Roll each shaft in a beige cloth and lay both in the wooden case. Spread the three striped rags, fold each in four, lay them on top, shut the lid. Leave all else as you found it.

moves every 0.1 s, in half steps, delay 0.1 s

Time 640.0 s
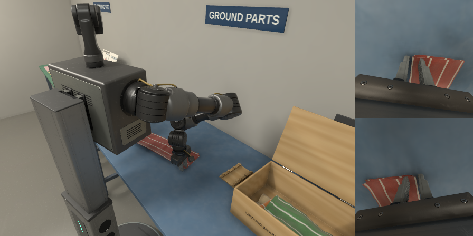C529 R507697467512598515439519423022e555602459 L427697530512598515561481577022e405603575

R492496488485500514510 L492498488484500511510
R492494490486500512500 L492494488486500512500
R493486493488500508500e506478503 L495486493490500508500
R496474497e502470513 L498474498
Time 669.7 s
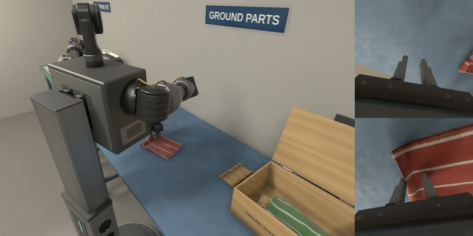C529 R461695531490599507578512438034e511595495 L407661571499600500579501438029e354564579

hold
hold
R500502500497500495503
R498506502495500493500e477512504
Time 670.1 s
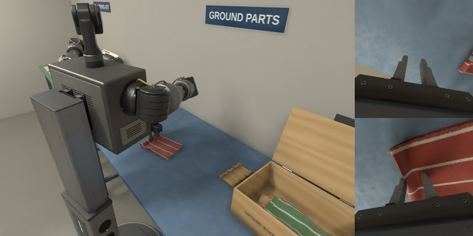C529 R461695530490599507578512438034e511595495 L407661571499600500579501438029e354564579

R496510501493500493500
R498510500493500493500e477516502
Re483510503
hold
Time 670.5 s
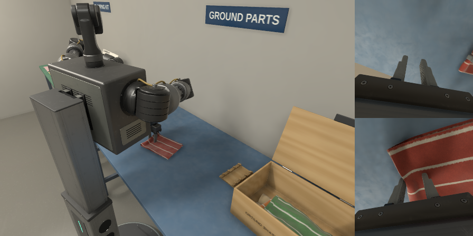C529 R460696530495600503578505438037e506597496 L407661572499600500579501438029e354564579

hold
R500500498500500500492 L500500498
hold
hold
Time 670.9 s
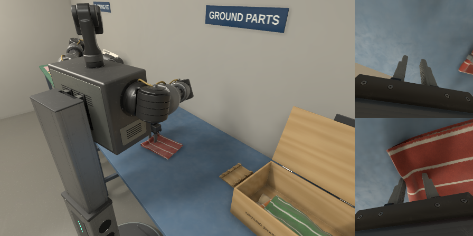C529 R460696530496600503578505438033e506598496 L407661571499600500579501438029e354564579

hold
R500500500500500500495
hold
hold
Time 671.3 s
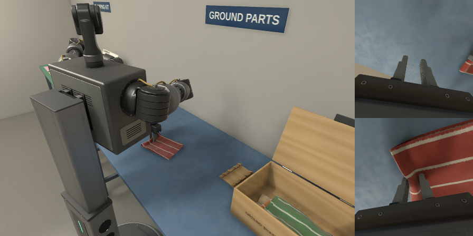C529 R460696530496600503578505438025e506598496 L407661571499600500579501438029e354564579

hold
R500500500500500500494
hold
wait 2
R500500498500500500494
